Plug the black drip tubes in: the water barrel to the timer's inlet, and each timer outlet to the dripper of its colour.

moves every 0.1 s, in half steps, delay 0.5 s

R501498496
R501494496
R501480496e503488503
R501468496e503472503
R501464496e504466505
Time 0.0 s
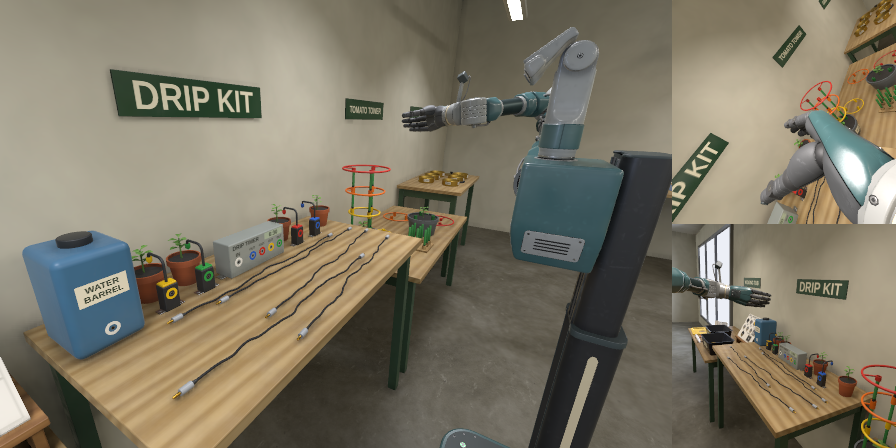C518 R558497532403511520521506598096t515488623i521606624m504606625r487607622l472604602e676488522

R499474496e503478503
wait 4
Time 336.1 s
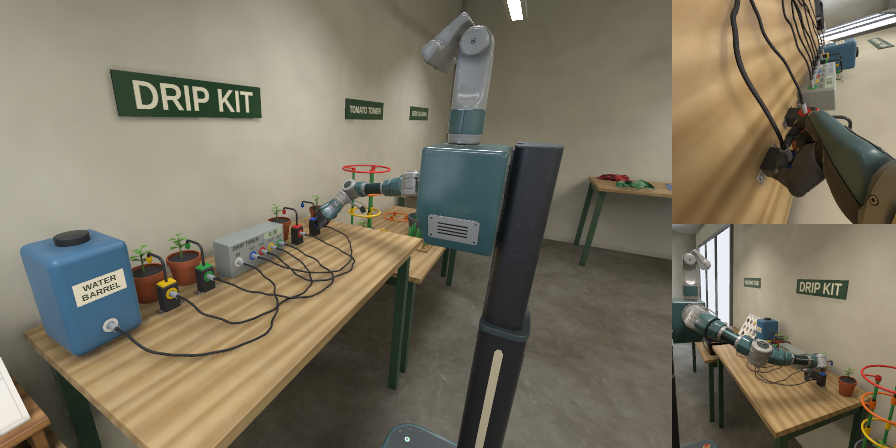C518 R483617593447580529453501412002t519535606i519559607m507545563r490543556l478542551e574560547

hold
Rt501520488i504479485
R498494501t500507497i501492496
R503498497501500504500t500499500i500500501
R512500492502500506500t500499500i500501500
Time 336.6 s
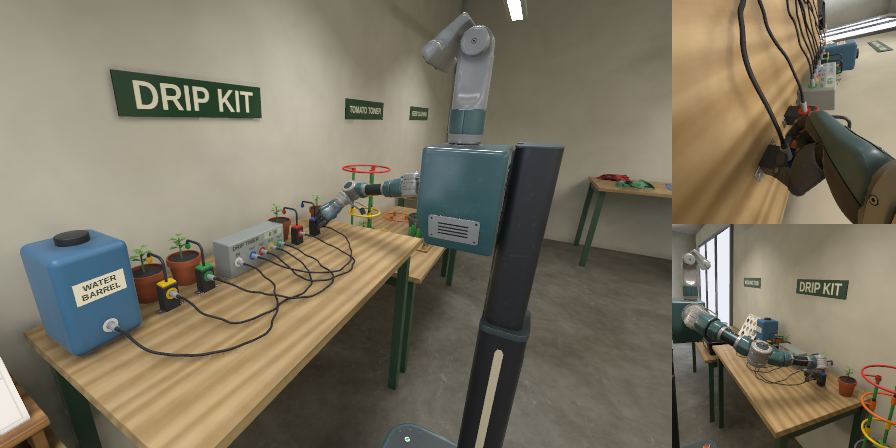C518 R483617593444577531453501412001t519536606i519559608m507545563r490543556l478542551e575561547

R519502486502498506500t500498500i500502500
R524502481502498506500t500498500i500502499e538500504
R524498481502498506500i500502499
R517496485m500500501r500499501
Rt499499500m500499505r500498504l500498503
Rm500500506r500499503l501498505
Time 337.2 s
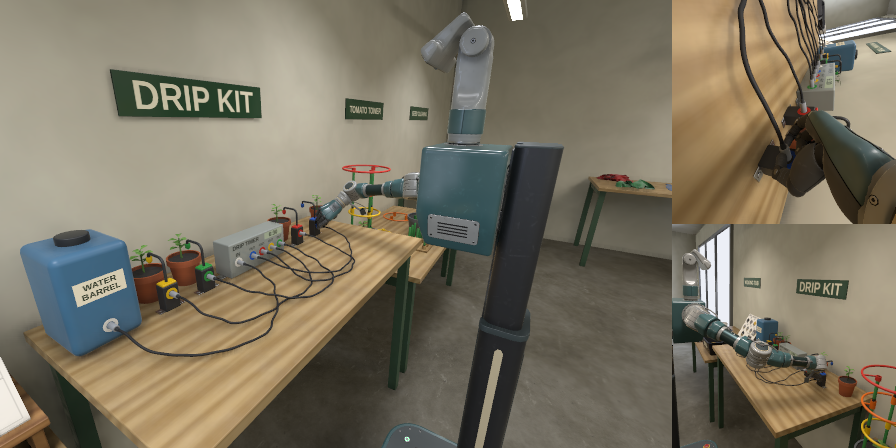C518 R483617593442576531453501412004t519533607i519561609m507545563r490543556l478542551e580562547

Ri499500501m500500506r500498506l501497504
Rt499500500i499500500m500500506r500500504l501499504
R501498498501500502500m500499505r500500504l500499504
Rr500500502l500500503
Rr500500502
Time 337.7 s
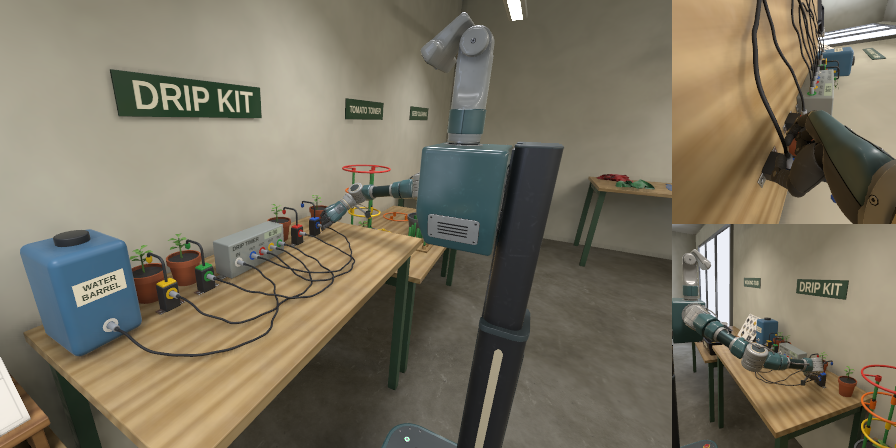C518 R487617590440574531454500411007t519531606i518563607m507544566r490542558l478541553e586561548

Rt500503500i500498500r500499502
R499496496t500502499
Rt501509496i502492496m500500499r500500499l501500499
R499496498t500503500i500497500m499500501r500500501l500500501
Rt501506498i501494498m500500499r500500499l500500499
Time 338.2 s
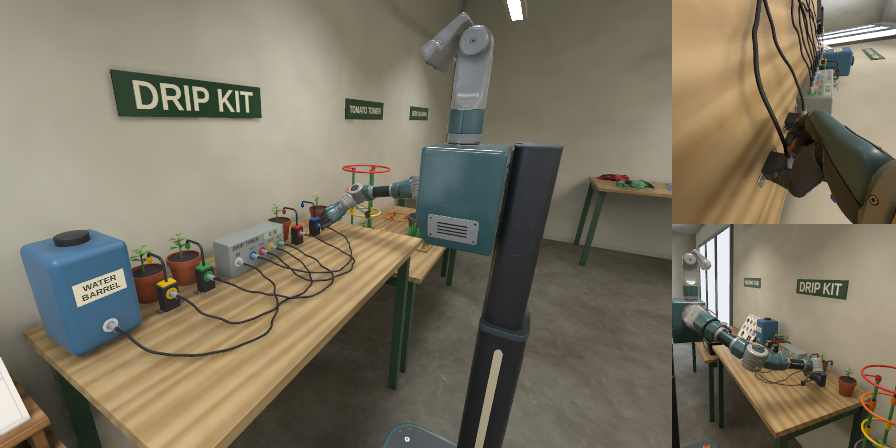C518 R487617591439573531454500411007t518531606i518563608m507543573r490541564l478539559e586562548

R498498499t501512494i502489494m500500497r500500497l500501498
R496498499t501511494i502489494r500500497l501501497
R492496500t500506497i501493497m500500497r500500497
R488494503t500504499i501495499m500500497r500500497l501501498
R487492506m500500497l500500498
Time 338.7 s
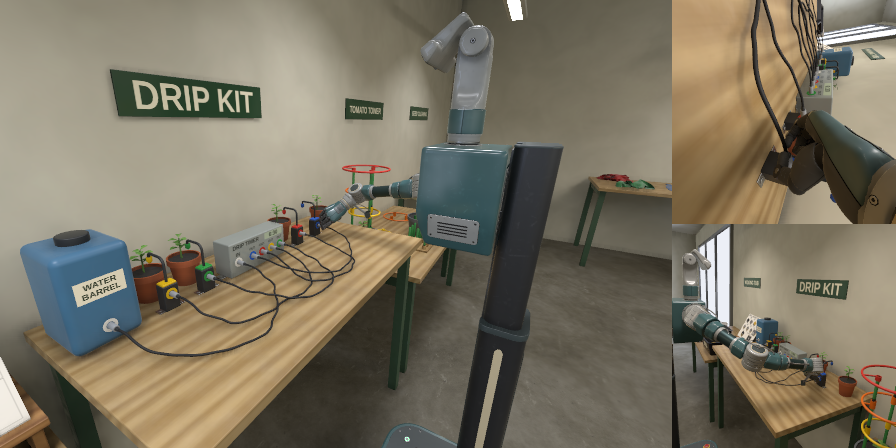C518 R487617591439573531454500411000t518537605i519558606m506543574r490540565l479539559e585561548

R485492506m500500497r500500497l500500498
R485492506t498503500i500496499m500500497r500501497l500500498
R485494506t498502500m500500497l500501498
Rt498500500i500497499r500501498l500501498
Rt498499501i500498500m500501499r500501499
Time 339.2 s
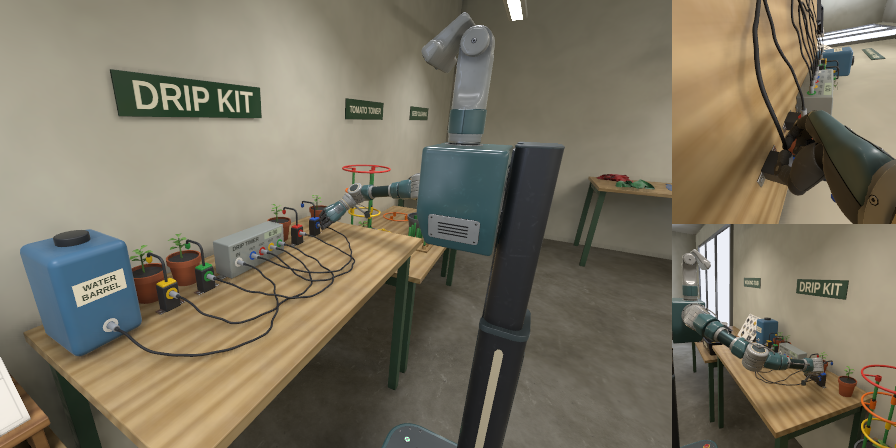C518 R486617591440573531455500411000t519539604i519556606m507543569r490540561l479540555e583562548

Rm500501500r500501500
Rm500501501r500501501l501500501
R487492506t498501501
R485492506495502504500
R481490507493502504500
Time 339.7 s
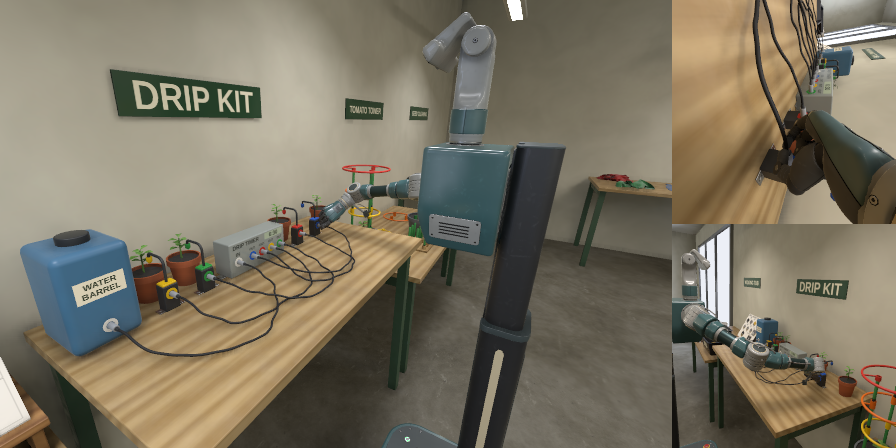C518 R485617592439573531455500411000t520538604i519557606m507543564r490541557l478541552e582562548

R477490508504500499500
R476488511515500496500i500497500r499500499
R476488511506502500500t498503500i500496500m500500499l500500499
R480488510488502508500m500500498r500501498
R480488510479502512500l500500499
R478488510480502512500
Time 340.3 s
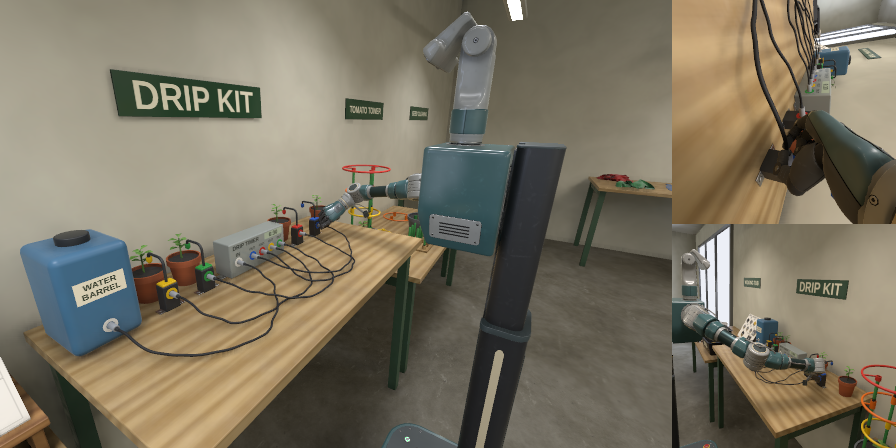C518 R485617592439574528455497411000t520538604i519557606m507545565r490542558l479541553e580562547

R475486509497504505500t498503500l500501499
R475484509517502495500
R475484509528502490500t498504499i501495499
R476484511525502491500t498505499i501494499
R476484511504502501500
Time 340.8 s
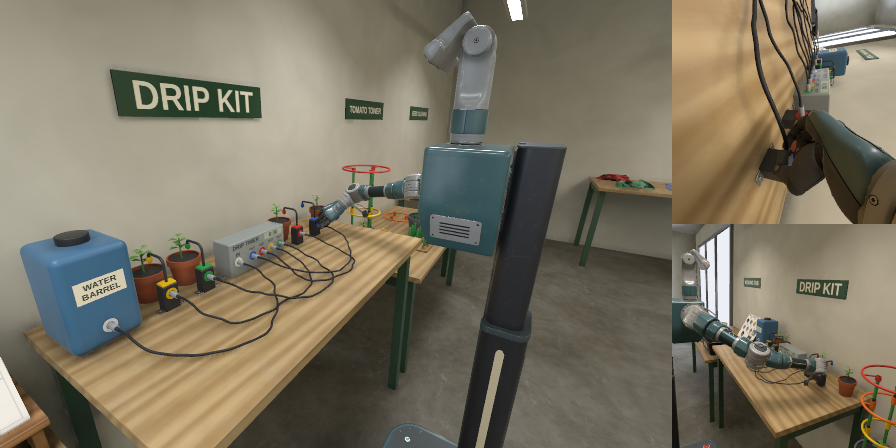C518 R484617592437574525456492411000t520538604i519557605m507545563r490543557l478541552e575563546

R479486512486502510500t497506498i500493499
R477486513484504511500t497507498
hold
Rt498506498
hold
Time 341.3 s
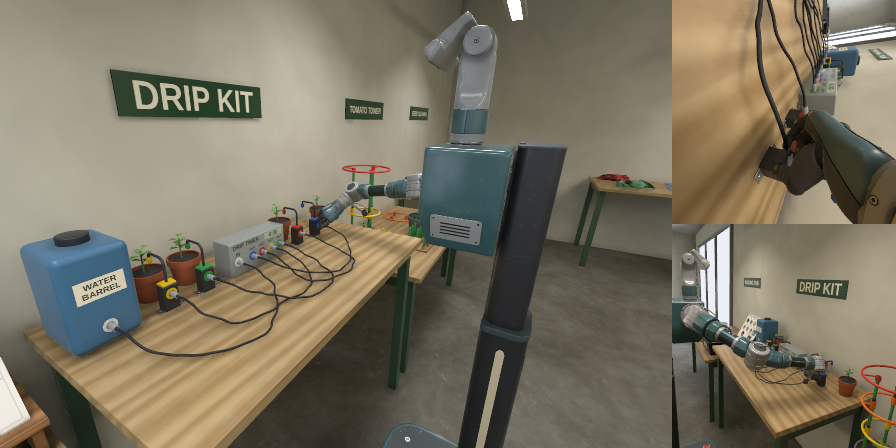C518 R484617592442574534456506411000t521538604i520556605m507545563r490543556l478542551e579562547

hold
R477484513493504506500
R475484513488504508500
R474484511497502505500
R474482511512502499500e491484505
R474482511519502495500e500478508
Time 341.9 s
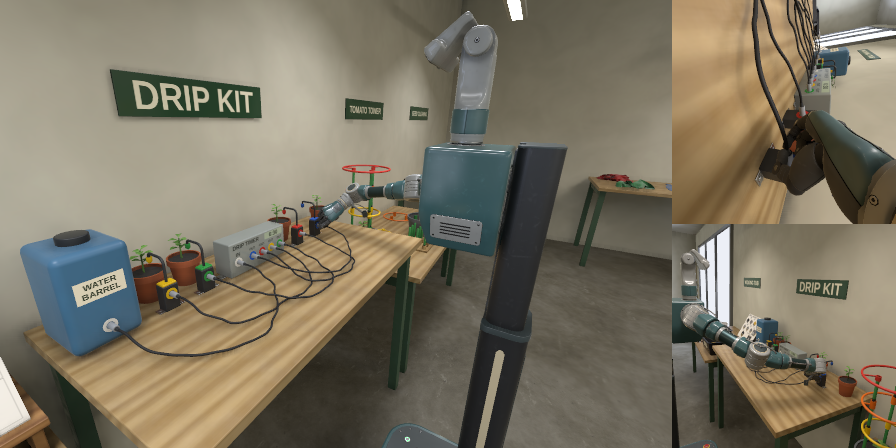C518 R484617592439574528456497410000t521538604i519556605m507545563r490543556l478542551e577563546

R474482511517504493500t498507498i501492499
R475482513504504501500
R473482514490504507500
Ri501493499
R473482514495504505500
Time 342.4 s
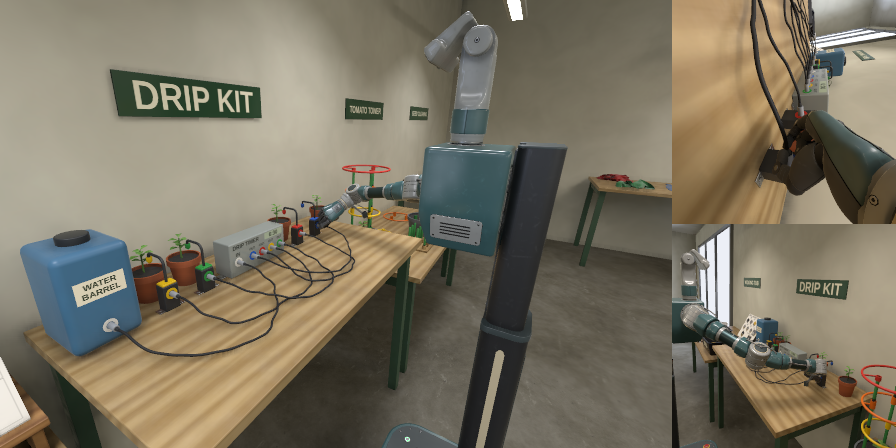C518 R484617592439574528456498410000t521538604i519556604m507545563r490543556l478542551e577562547

hold
hold
R489490505
R503494497t497503499i500497500m500500502r500499502l500499501
R507488494t497496501i499504502m500500506r500498506l501498505
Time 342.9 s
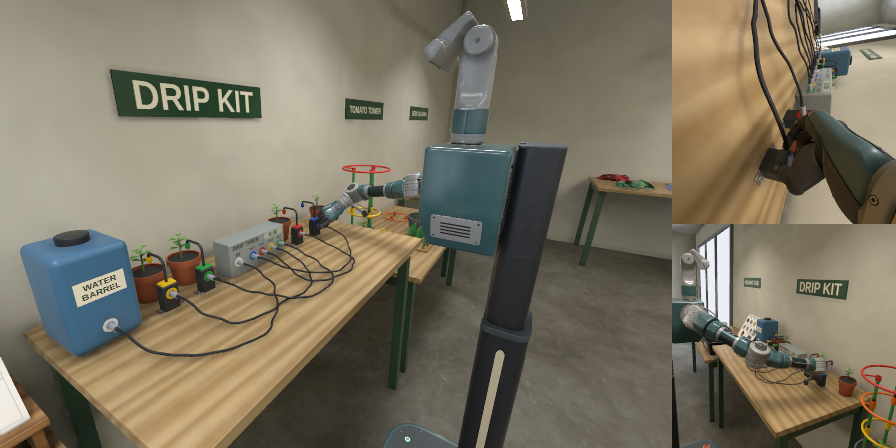C518 R484617592439574528456498410000t521538604i519556604m507545563r490543556l478542551e576562547

R507476494502500499500t497491502i498509502m500501508
R510456493504500499500t497490502i498510502m500500506l500499503
R517442493504500499500t496491502m499501503r500500502l500500502
R518450497503500497500t499497500i500502500m500500502r500500502
R514464498m500499503l500500502
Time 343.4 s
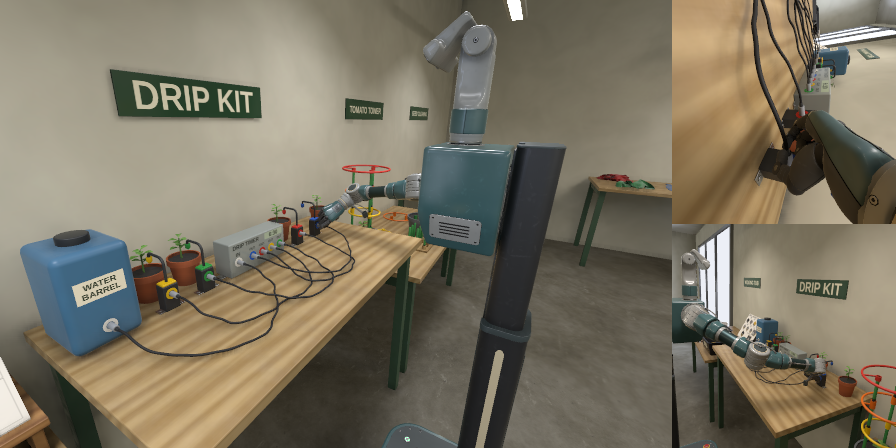C518 R484617592438573529455497411000t520538605i519556606m507544564r490542557l478542552e581562547

R506478498t500501499r500500502
R503488497t500501500l500500502
hold
Rr500499501
Rl501499501
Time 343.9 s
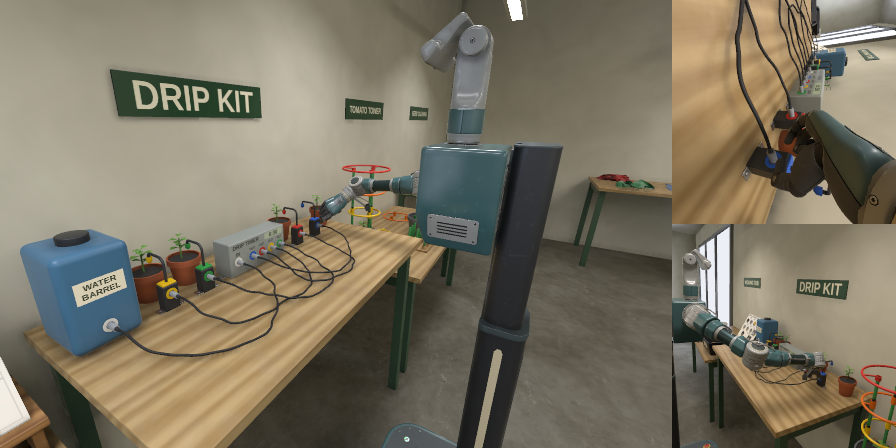C518 R488607592439573531455500411013t517527607i517566608m506545572r490541563l478540557e588557550

hold
R505498495t500497500i500503500
R520490484t499491500i499508500e528488503
R540480472t498488501i498512500
R560462461
R569446456
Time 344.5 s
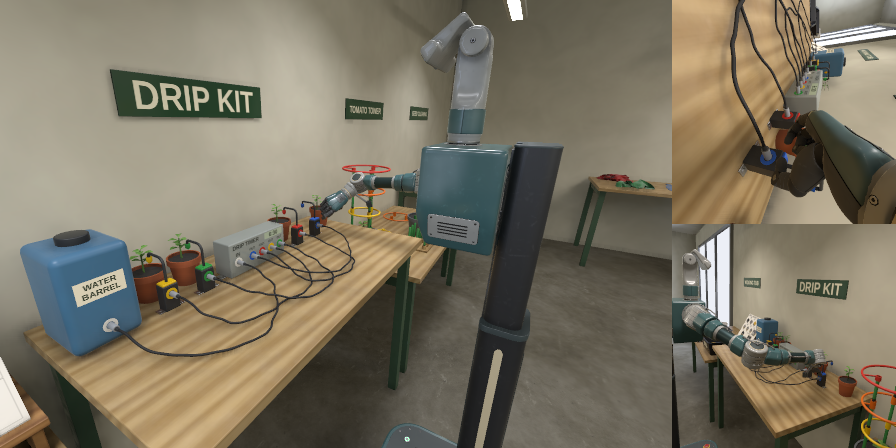C518 R488605592439573531455500411012t517528607i518566608m506544574r490540566l479539560e589557550

R567432456t500498500
R560426461
R547434466
R534448474
R522466483
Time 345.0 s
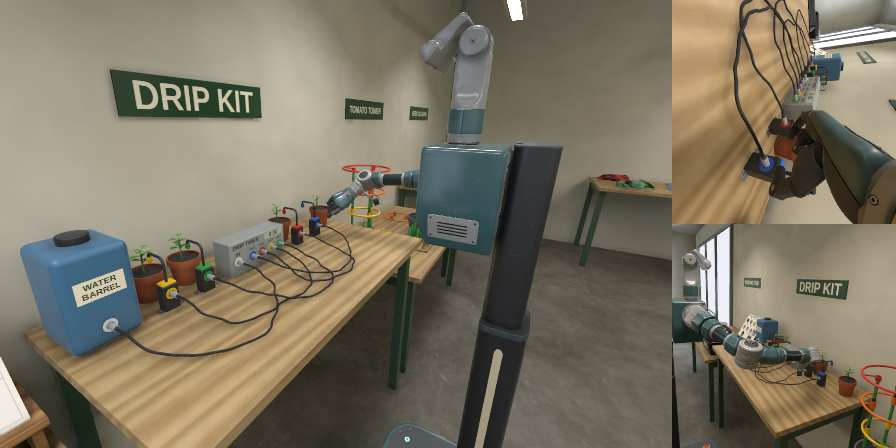C518 R499598585439573531454500411030t515516608i516578608m506544574r490540566l479539560e605551550

R516478489
R508488492
R505492495
hold
hold
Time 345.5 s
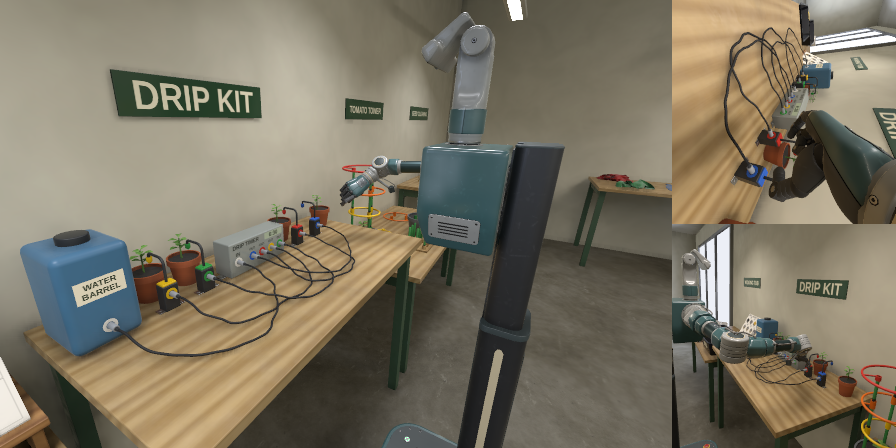C518 R511584578439573531455500411031t516515607i516579608m506544574r490540566l479539560e619541548

hold
hold
hold
hold
hold
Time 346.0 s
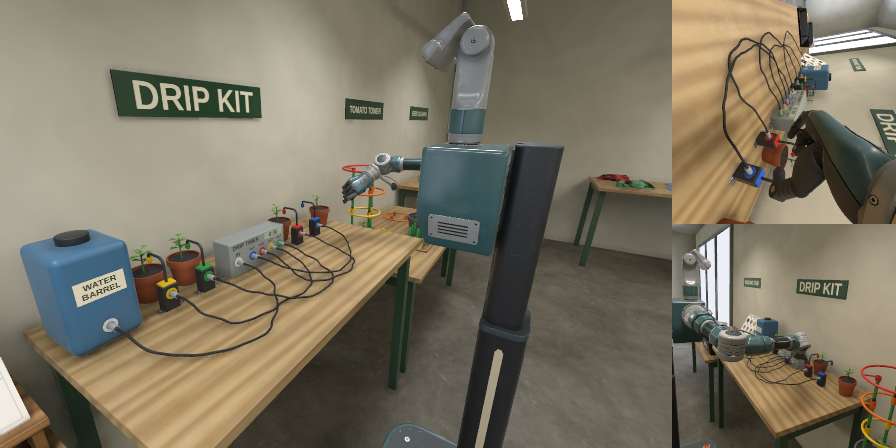C518 R512582577439573531455500411031t516515607i516579608m506544574r490540566l479539560e620540547

hold
hold
hold
hold
hold
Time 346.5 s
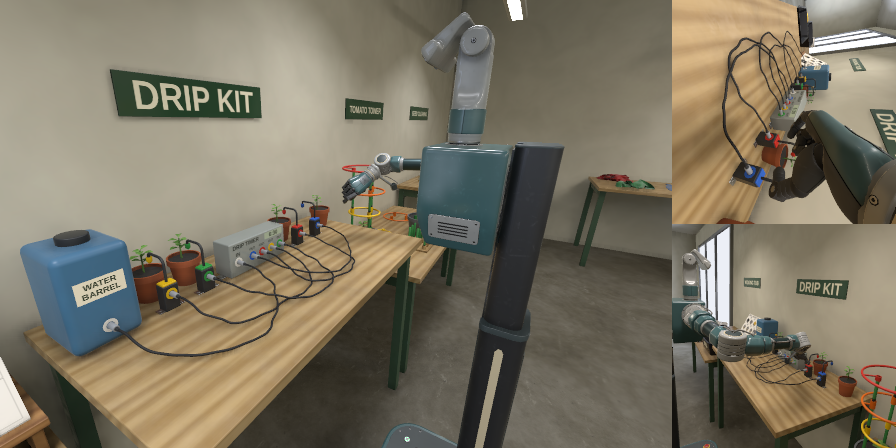C518 R512583577439573531455500411031t516515607i516579608m506544574r490540566l479539560e620540547

hold
hold
hold
hold
hold
hold
hold
R501498496
done
